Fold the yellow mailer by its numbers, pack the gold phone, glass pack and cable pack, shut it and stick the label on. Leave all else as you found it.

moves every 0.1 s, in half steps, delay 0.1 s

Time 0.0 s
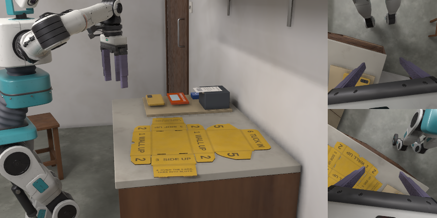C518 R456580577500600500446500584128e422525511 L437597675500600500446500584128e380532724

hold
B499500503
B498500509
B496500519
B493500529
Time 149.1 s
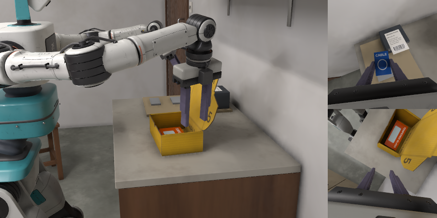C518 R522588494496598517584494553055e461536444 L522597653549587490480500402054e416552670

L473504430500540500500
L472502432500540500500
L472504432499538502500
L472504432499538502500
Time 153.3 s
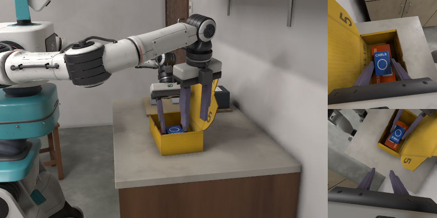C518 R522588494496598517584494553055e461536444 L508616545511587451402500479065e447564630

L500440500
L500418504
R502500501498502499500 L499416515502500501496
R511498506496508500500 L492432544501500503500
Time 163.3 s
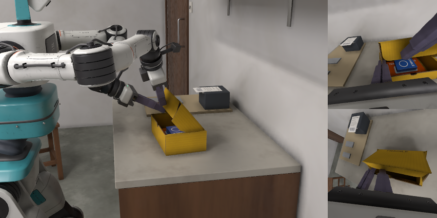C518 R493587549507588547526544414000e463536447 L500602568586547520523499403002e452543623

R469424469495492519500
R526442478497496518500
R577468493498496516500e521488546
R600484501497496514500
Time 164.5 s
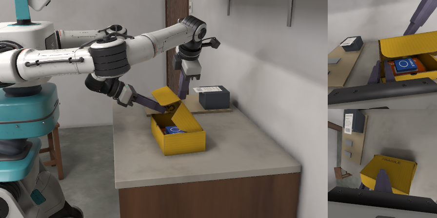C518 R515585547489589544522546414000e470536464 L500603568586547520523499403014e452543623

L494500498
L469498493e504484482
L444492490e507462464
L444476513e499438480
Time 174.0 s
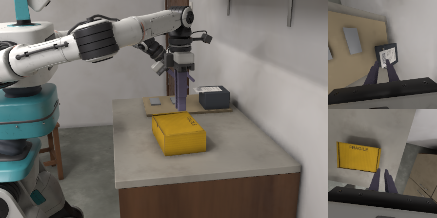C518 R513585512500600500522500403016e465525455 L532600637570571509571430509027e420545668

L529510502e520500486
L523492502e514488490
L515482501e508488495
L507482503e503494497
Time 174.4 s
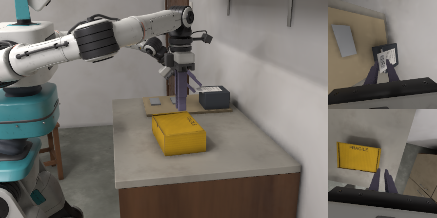C518 R513585512500600500522500403016e465525455 L536600637570571509571430509028e423544666

L507486503
hold
hold
L502502501501500498473
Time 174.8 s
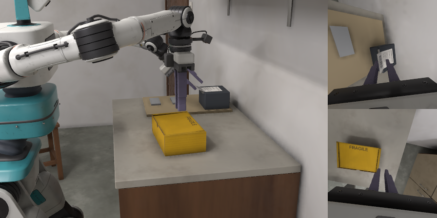C518 R513584512500600500522500403016e465525455 L537598637570571509570430509028e423544665

hold
L502502501500500500500
L502502501
hold
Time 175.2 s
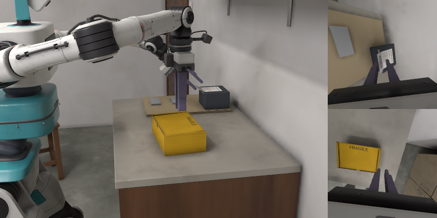C518 R513584512500600500522500403016e465525455 L537598637570571509570430509023e423544665

hold
hold
hold
hold
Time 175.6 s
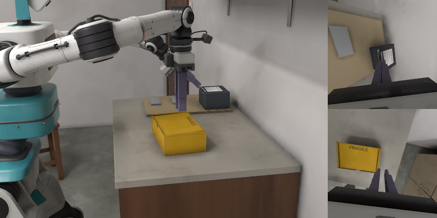C518 R513585512500600500522500403016e465525455 L537598637570571509570429509000e423544665

hold
L506482500
L512462502
L520436503
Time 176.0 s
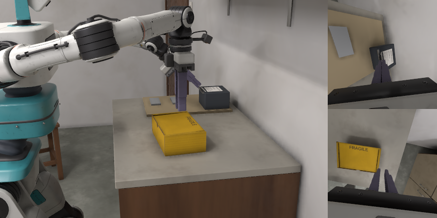C518 R513585512500600500522500403016e465525455 L538596637570571509571430509000e424543665

L523428502
L515414499
L505408491500502500500
L490426464500516500500e496468499
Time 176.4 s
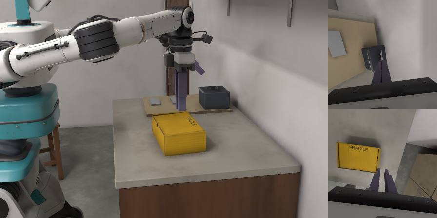C518 R513585512500600500522500403016e465525455 L542579637570571509570429509000e426537662

L477454436500530500500e489480507
L469482418500540500500e485496511
L466498408501544498500e490506509
L465506406500544500500e493510506
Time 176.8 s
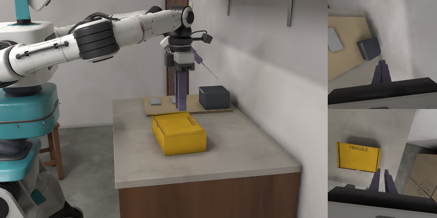C518 R513585512500600500522500403016e465525455 L535571620570571490570429489000e424535664

L466506404498544499500e499508502
L464508403498544499500
L463508405500544500500
L465508406499544502500
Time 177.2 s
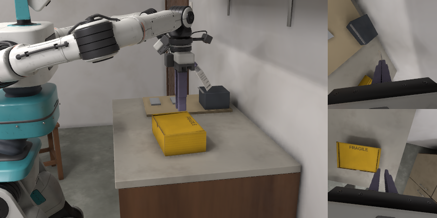C518 R513584512500600500522500403016e465525455 L528572602564570470563429469000e424537664

L466512404499544502500
L466514404500544500500
L463516405500544500500
L464514408498544499500
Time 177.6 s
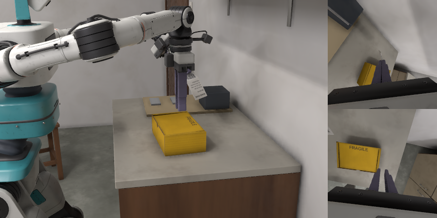C518 R513585512500600500522500403016e465525455 L521575581551571451550430450000e430540660

L464516408497544501500
L465516406500544500500
L463518405500544500500
L465516406500542500500
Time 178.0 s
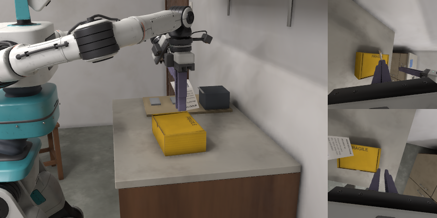C518 R513585512500600500522500403016e465525455 L513578560531571437531429436000e438544651

L468514413500540500500
L479510447498524499500
L492504482498508499500
hold
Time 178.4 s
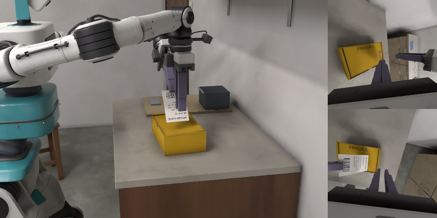C518 R513585512500600500522500403016e465525455 L507581545516571431516429431000e443547643

R500500500
R501502503 L502504501
R503506527 L499520502
R501510554 L499538504
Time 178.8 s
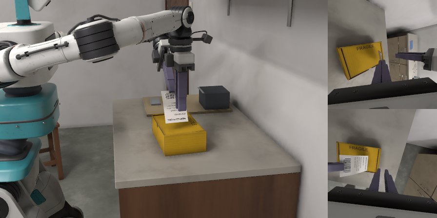C518 R513585514500600500522500403016e465525457 L507582545516570431515429431000e443547644

R494520573 L498546516
R485530580 L496542526500500500500e486514520
R483538575 L494540528
R485544563 L493540523
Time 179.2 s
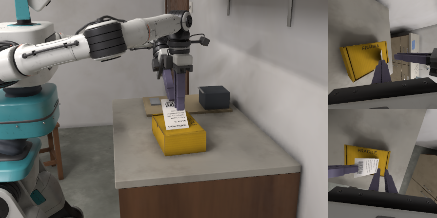C518 R511590529500600500522500403016e469527468 L507591549516571431516429431000e441551647

R491550548 L496542518
R493552531 L497540514
R496548518 L499534508
R496544509 L499528504
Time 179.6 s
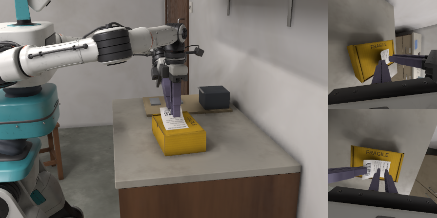C518 R509601538500600500522500403016e471532473 L506599553516570431515429431000e439556649

R499534504
R500526500 L500504500500500500514
R500514500
hold
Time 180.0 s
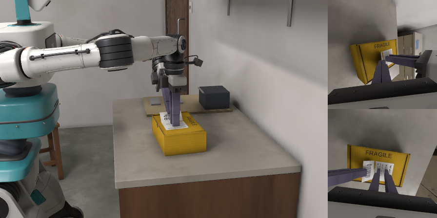C518 R509607539500600500522500403016e471535474 L505602553516570431515429431000e438556649

hold
hold
hold
L501496503
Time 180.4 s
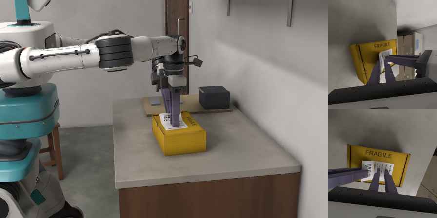C518 R509607539500600500522500403016e471535474 L505602553516570431515429431014e438557649

L499482515
R500504500 L494468534
R499490508 L485474563
R497476520 L480486587
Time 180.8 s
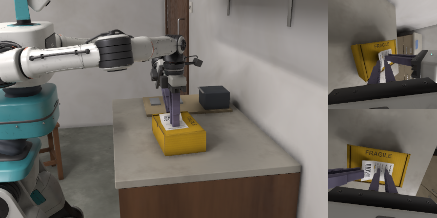C518 R509607539500600500522500403016e471535474 L504598558516570431515429431014e435555654

R491476541 L480488588
R487488557 L482484577
R489506547 L485480569
R495520526 L484478566501500503540
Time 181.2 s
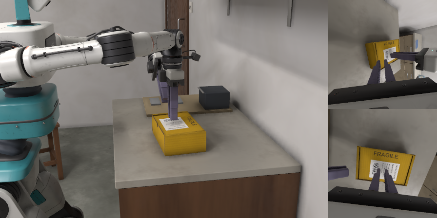C518 R507603548500600500522500403016e472534483 L500595576516570431515429431014e425554663

R499524508 L485470563502500501540
R499518502 L486462559500502500540
R500510500 L487454557500502500540
L490454550500500500540
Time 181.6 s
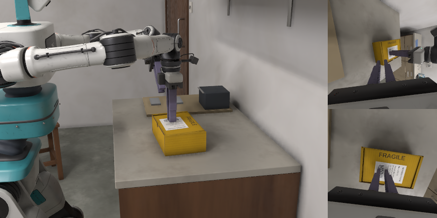C518 R506607550500600500522500403016e472535484 L497587590516571431515429431031e418551668

L494470528
hold
L502500501
hold
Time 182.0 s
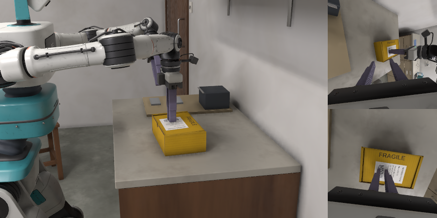C518 R506607550500600500522500402016e472535484 L496582595516571431515429431059e417549670

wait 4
L502502501
hold
L503502499
L503502499
L502502501
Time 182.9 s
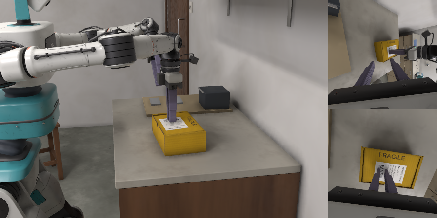C518 R506607550500600500522500402016e472535484 L496582595516571431515429431060e417549669

R499502497500500500540
R498472493500500500540e496476492
R498440482499500502540
R498432459500500500540
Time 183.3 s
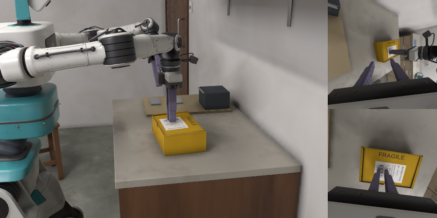C518 R506603549500600500522500402030e471531482 L496582595516571431516429431060e417549669

R498450437500500500519
R497462422
R496468419
R496470419
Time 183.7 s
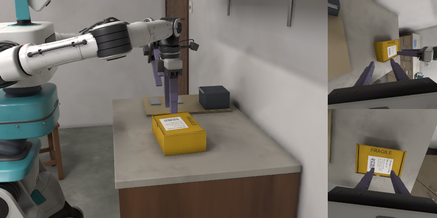C518 R505592535501600500522500402060e469526467 L496582595516571431515429431060e417549669

R496470419
R496470419
R496470419
R496470419
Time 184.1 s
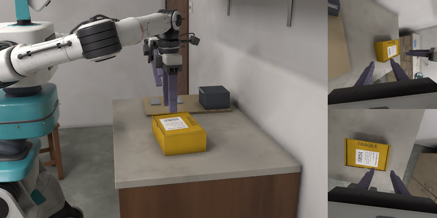C518 R505586518501600500522500402060e463525452 L496582595516571431515429431060e417549669

R498472426
R498484454
hold
R500500500
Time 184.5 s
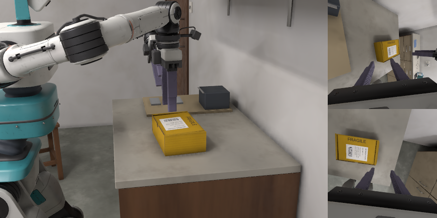C518 R504581505500600500522500402060e459524445 L496582595516571431515429431060e417549669

hold
hold
hold
hold
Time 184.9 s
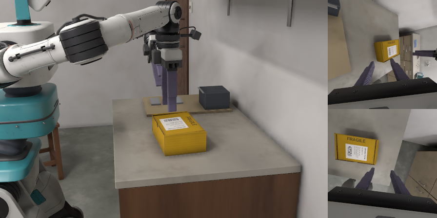C518 R504581505500600500522500402060e460524445 L496582595516571431515429431060e417549669

hold
hold
hold
hold
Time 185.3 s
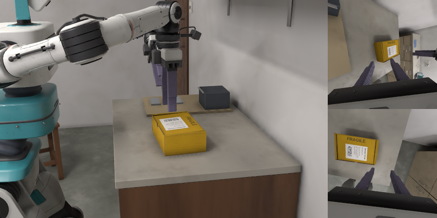C518 R504581505500600500522500402060e460524446 L496582595516571431515429431060e417549669

hold
